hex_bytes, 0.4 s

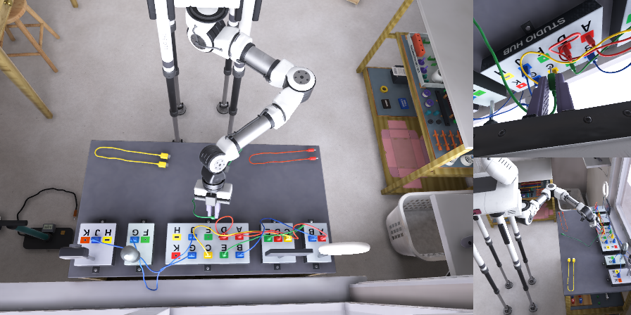R 31 1044 240, 4 85 -52, 98 -15 -16, 12. Base. Camera 1980, 9 92 39, 99 -10 0

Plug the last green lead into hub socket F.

72878CA9083363058AFFF800800800
